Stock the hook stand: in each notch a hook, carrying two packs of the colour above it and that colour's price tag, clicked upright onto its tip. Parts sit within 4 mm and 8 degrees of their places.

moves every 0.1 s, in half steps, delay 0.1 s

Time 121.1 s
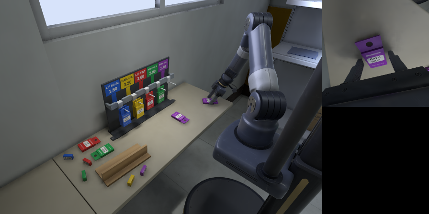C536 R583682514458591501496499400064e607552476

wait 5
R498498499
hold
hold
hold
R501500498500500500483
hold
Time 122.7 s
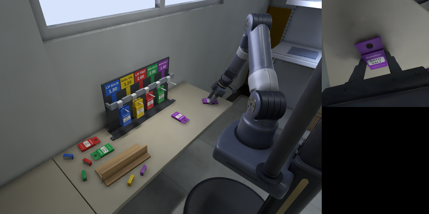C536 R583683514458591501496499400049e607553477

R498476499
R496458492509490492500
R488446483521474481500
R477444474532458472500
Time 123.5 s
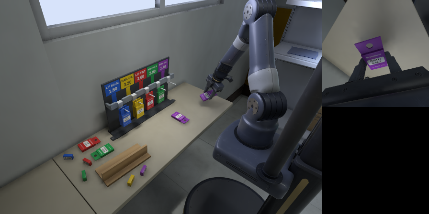C536 R575667507480596522545529416049e596536459

R460472470545434472500
R457474471546436475500
R454476471544436476500
R451476471543436478500
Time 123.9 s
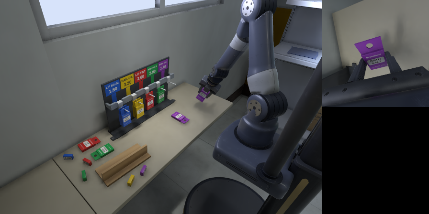C536 R566661500483587545585537462049e589531448

R447476470543436481500
R442476470545436485500
R438478469544438486500
R434480471544440489500
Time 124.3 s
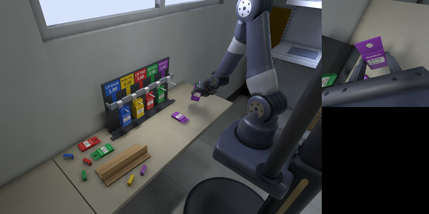C536 R554656494467573561594527518049e584530444

R429480474546440493500
R424482480544444496500
R422484486541450500500
R430488498532462502500
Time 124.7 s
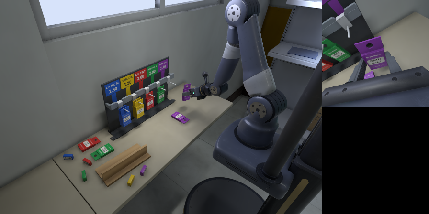C536 R538652488443554562577509563049e576535447

R448494507519478502500
R470498512509490502500
R485498509
R495498506
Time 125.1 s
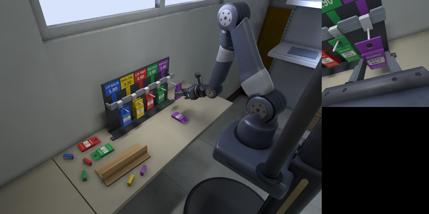C536 R528651490433545559567501575049e570540452

hold
hold
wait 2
R501500498501500498500
R503500500
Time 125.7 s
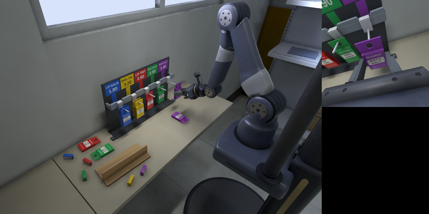C536 R527650490433545559567501574049e570540452

hold
R503500500
hold
hold
R493500505
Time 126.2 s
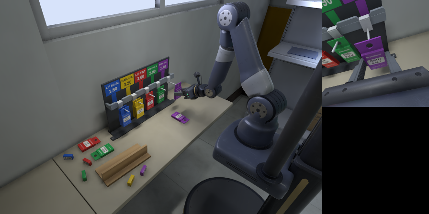C536 R528651490434545560567500574049e570540452

R487500510
R483500515
R483500518
R482500519
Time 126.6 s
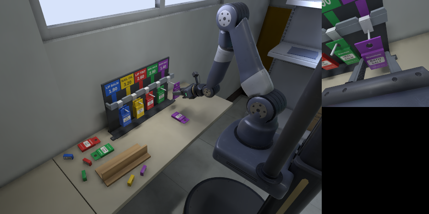C536 R525651492434545560567500574049e569540452

R479500519
R479500519
R481500518
R484502513
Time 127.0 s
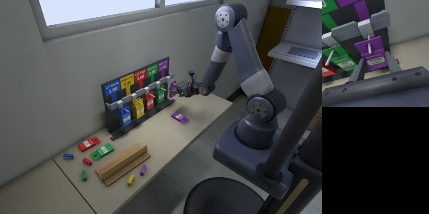C536 R521651497434545560567500574049e568541452

R488506511
R494506508
R496502505
R500500500
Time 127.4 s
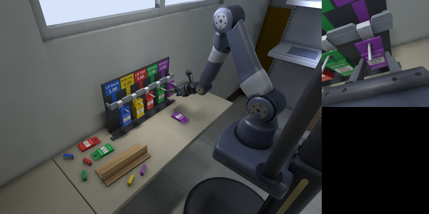C536 R518653499434545560567500574049e566543453

hold
hold
hold
R500500500500500500511
hold
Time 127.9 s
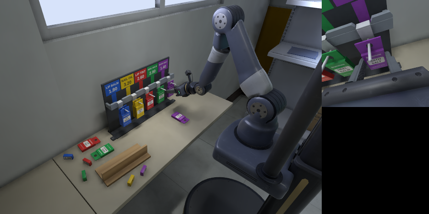C536 R517653499434545560567500574049e566543453

hold
R503498500
R509498495
R518498484
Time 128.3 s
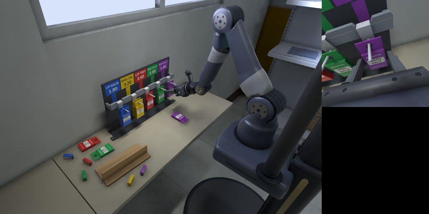C536 R517653499434545560567500574060e566543453

R524498463502496494500
R522498441505486484500
R509500418511472470500
R492504401515458456500
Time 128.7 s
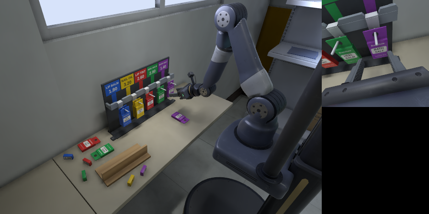C536 R522653489434550556561492579060e567540451

R478504393520448449500
R471504392521442451500
R467506397522440453500
R466506399523436455500
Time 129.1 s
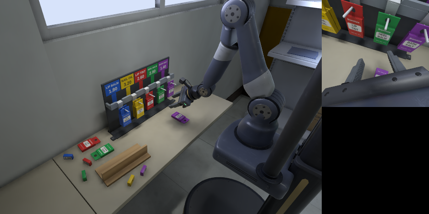C536 R517654466436566539517463591060e568533436

R464506400524432457500
R463506402522430459500
R462506403523428462500
R462506403521428463500
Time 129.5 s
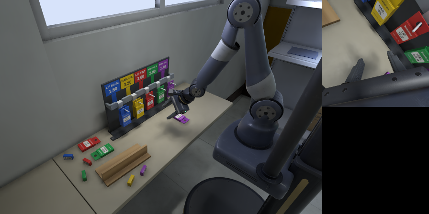C536 R509655445444580521459451577060e568529423

R464508410521432468500
R468506421516440474500
R473508425511446476500
R469508420511440476500
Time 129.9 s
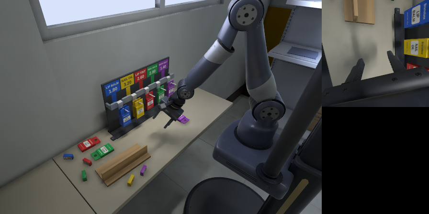C536 R502657427457590509419457539060e565529415

R466508417513434474500
R466508414511434473500
R465508416511432473500
R465510416508430473500
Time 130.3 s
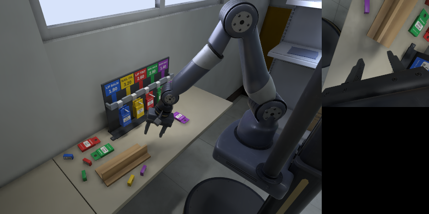C536 R494659408474597501404474491060e558532408

R463512415506430474500
R463512415501430476500
R464514417500430477500
R464516417499430479500
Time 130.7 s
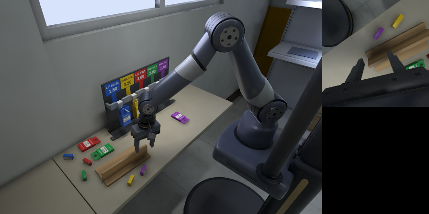C536 R486662390494600497419494441060e548540400

R462520416496430479500
R464526423494436482500
R468530431492442484500
R477530451494458488500
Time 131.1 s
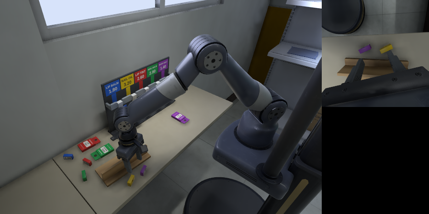C536 R477667372512599496458501409060e536554391

R487526472497476495500
R494520488
R500510497497498500500
hold
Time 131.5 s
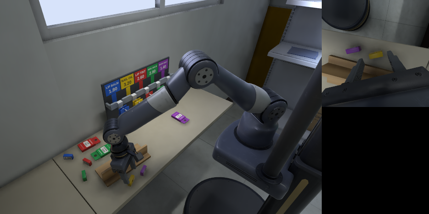C536 R474673366518598496474501404060e530564386

R500500500
hold
R503498500
R503498500500500500496
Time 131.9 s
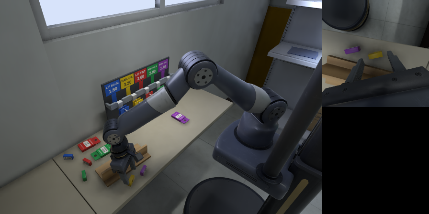C536 R474673366517598495474500404060e529565386

R502512501500502500500
R502530501500506500500
R503540502502508501500
R503542502502506501500
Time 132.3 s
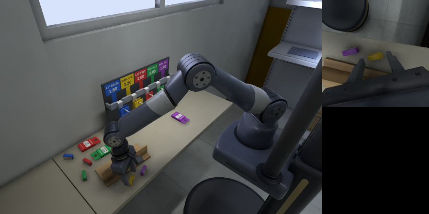C536 R474678366517598495471500404056e528566386

R502530501
R502518501
hold
hold
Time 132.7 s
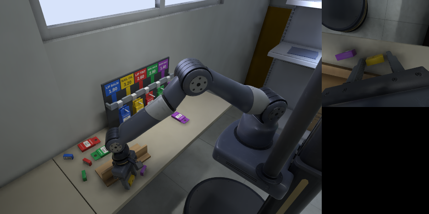C536 R474684366517598495469501405056e526570386

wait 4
R502498501
hold
hold
R502498501500500500460
R502498501500500500460
R502498501500500500460
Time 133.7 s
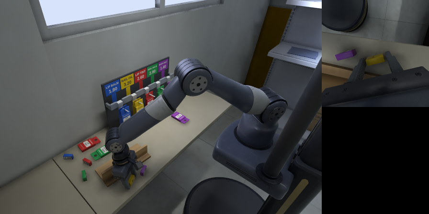C536 R474684366517598495469501405048e526570386

R503498500500500500460
R503498500500500500490
R502498501500500500490
R502492501499500502490
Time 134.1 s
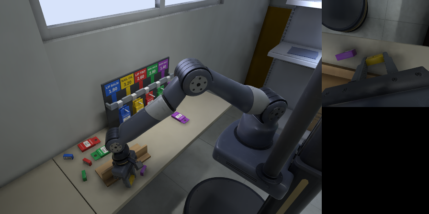C536 R474683366517598495469501405039e526570386

R502478501
R504460508503512500500
R510442523507536498500
R516436538511558499500
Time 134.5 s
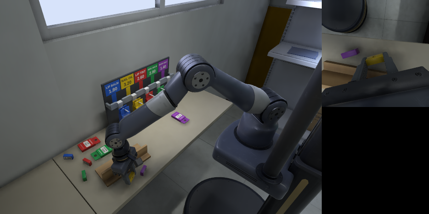C536 R475678368517598495462502407039e528567387

R519442551513574500500
R519450553514582501500
R518456558516586500500
R521462557514586501500
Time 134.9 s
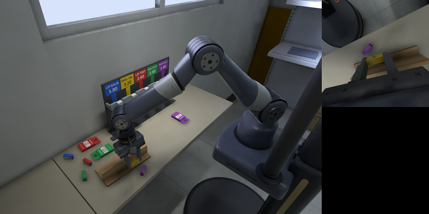C536 R478666378514599496418509443039e534556392

R519466556512586502500
R518468558512586502500
R517470559513586503500
R517470559512586504500
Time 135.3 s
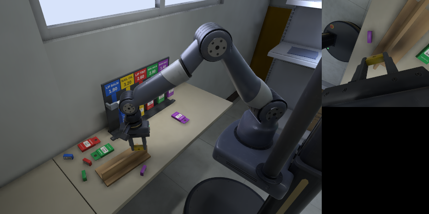C536 R482658391510599498401510505039e540547399

R516472556509588505500
R517472559508588506500
R514474560508586506500
R514474560507586508500
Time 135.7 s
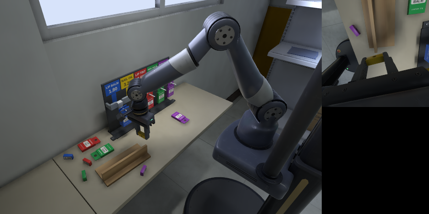C536 R485653404505600500425504566039e547541405

R514476560507586508500
R513476561505588509500
R512478566504588508500
R509478566503586510500
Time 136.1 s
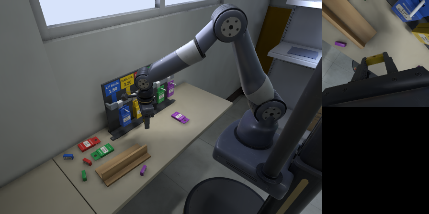C536 R487648417499600502482497598039e553536410

R507480565501586511500
R505480565501582511500
R499482566501576511500
R493486561501564508500
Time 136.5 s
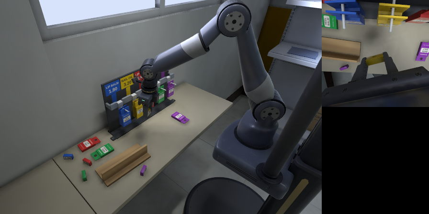C536 R488643432494600506544498590039e557534415

R490492545501540506500
R489496530502522504500
R493496515
R497498508
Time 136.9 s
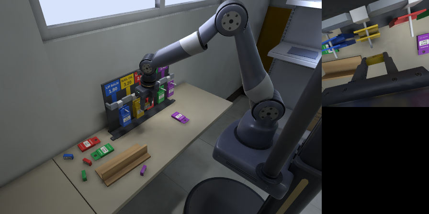C536 R485642440492599509567499574039e557534419

R500500503500500500500
hold
hold
R496500505
R491500511
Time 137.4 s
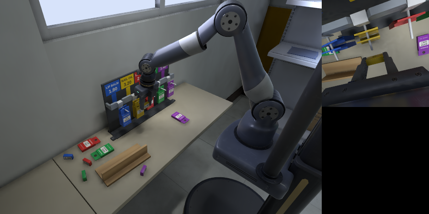C536 R485642441492599509567499574039e556535419

R489500514
R489498514499500502500
R490500513
R490500510
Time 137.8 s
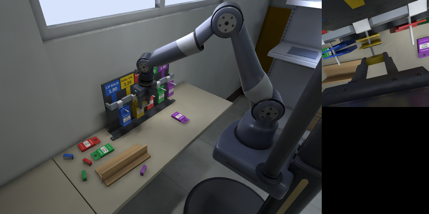C536 R482642443492599508567500574039e554536420

R490498510
R490498513
R490498513
R493498509
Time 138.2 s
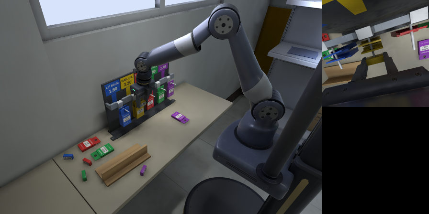C536 R480643445492599508567500574039e553538422

R493498509
hold
hold
R498498506
R500498503
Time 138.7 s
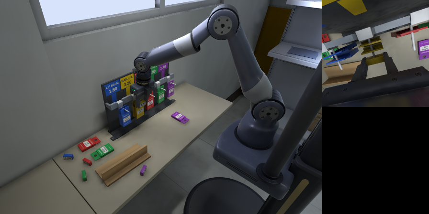C536 R480643445493599507567500574039e552538422

R503498500
R504498498
hold
R506498499
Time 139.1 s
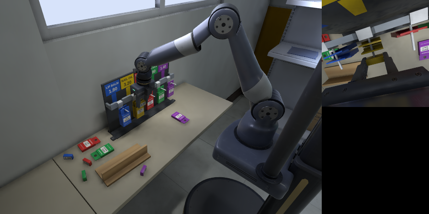C536 R480643445491599508567500574039e553537421

hold
hold
R504498498498500499513
hold
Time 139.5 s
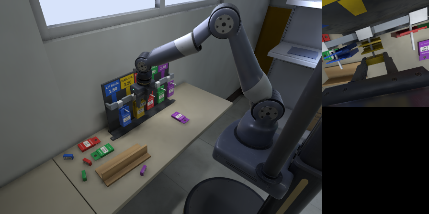C536 R480642445491599508567500574039e553537421

hold
hold
R503498500
R511494493
R521490483
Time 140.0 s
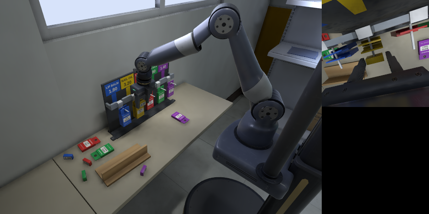C536 R481642445492599508567500574052e553537421

R536490470
R550498456
R560508448
R562516447500502500500
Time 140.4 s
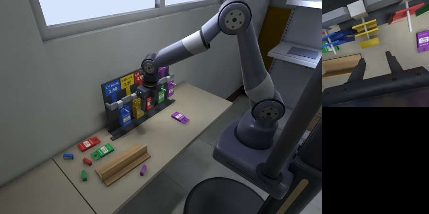C536 R489642437491599508567500574052e559533418

R549514457
R534510471500500500500
R518506487
R511502493
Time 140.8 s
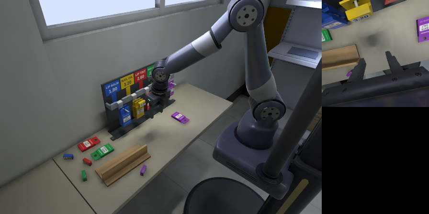C536 R498645429491599508567500574052e565529414

hold
R503500500
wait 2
B500501500
B500506500
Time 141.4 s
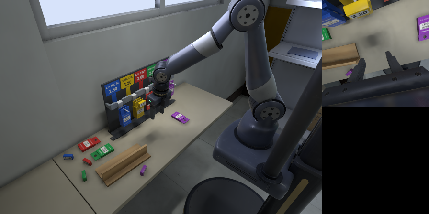C536 R499645428491599508567500574052e565529413

B499516500
B499529501
B498540501
B498549501
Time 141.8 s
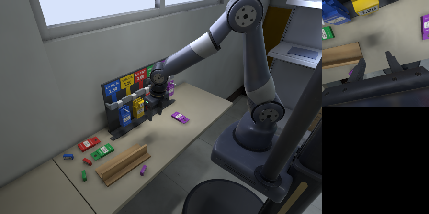C536 R495645423491599508567500574052e561529408

B498555501
B498561501
B497564501
B497566502
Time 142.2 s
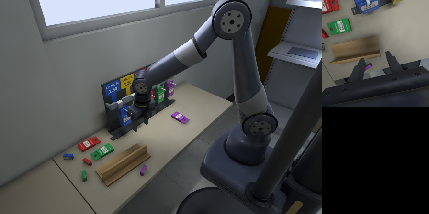C536 R479645405491599508567500574052e545529390

B498563502
B498560501
B498553501
B498544501
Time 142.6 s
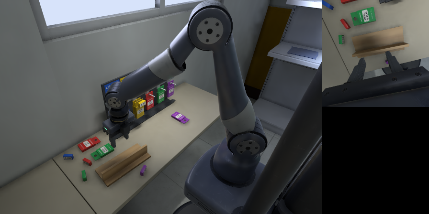C536 R461645383491599508567500574052e527529368

B498535501
B499524500
B500512500
hold
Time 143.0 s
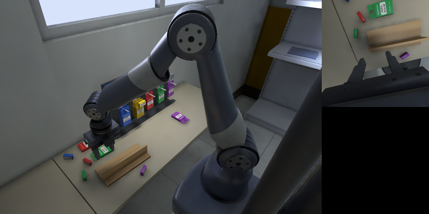C536 R451645370491599508567500575052e517529356

hold
hold
hold
R502500504503490497512
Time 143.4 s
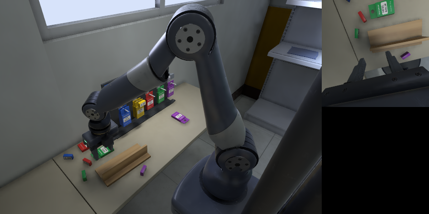C536 R450645370491599508567500575052e517529356

R506500512505476494500
R508502522509456486500
R509504530510436478500
R507510536511424470500
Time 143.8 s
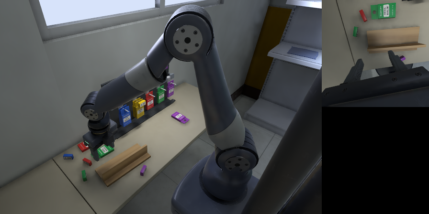C536 R451645372495599510551494585064e515530356

R503516544509418466500
R498524550506418464500
R491532555503422461500
R482544563500424459500
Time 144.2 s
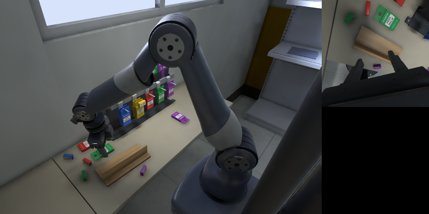C536 R451649381511598519492482598064e507535359

R473556568497430462500
R462566569495446468500
R454574569496460473500
R457566556497476485500
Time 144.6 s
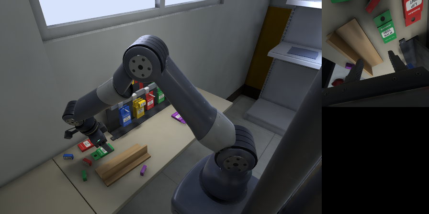C536 R445661395527592526441494581064e490550365

R467550540499490494500
R480528522500496500500
R491514511
R496504505
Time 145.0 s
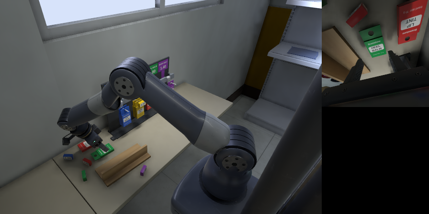C536 R437673405532590528432501573064e481565371

hold
hold
hold
R503512500
R502528501
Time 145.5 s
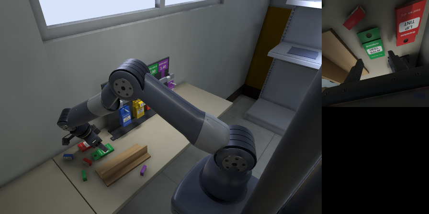C536 R436673405531591528432501573064e481566371

R503538503
R504538501
R503528500
R500514500
